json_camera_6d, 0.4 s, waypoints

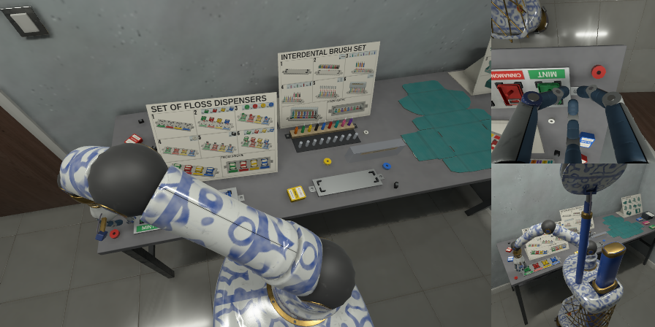R -381 172 760, 0 54 84, -94 -30 19, 15, tips 0 -16 147, 13 8 147, -13 8 147. Base. Head -10 57. Camera 800, 0 -55 -83
{"arm": {"position": [-0.381, 0.172, 0.760], "rotation": [-0.351, 0.785, -0.511, -0.937, -0.295, 0.189], "gripper": 0.015, "thumb": [0.000, -0.016, 0.147], "index": [0.013, 0.008, 0.147], "middle": [-0.013, 0.008, 0.147]}, "base": [0.000, 0.000, 0.000], "head": [-0.174, 0.988]}

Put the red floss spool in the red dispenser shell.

{"arm": {"position": [-0.381, 0.172, 0.760], "rotation": [-0.351, 0.785, -0.511, -0.937, -0.296, 0.189], "gripper": 0.142, "thumb": [0.000, -0.080, 0.147], "index": [0.070, 0.041, 0.147], "middle": [-0.071, 0.041, 0.147]}, "base": [0.000, 0.000, 0.000], "head": [-0.174, 0.987]}
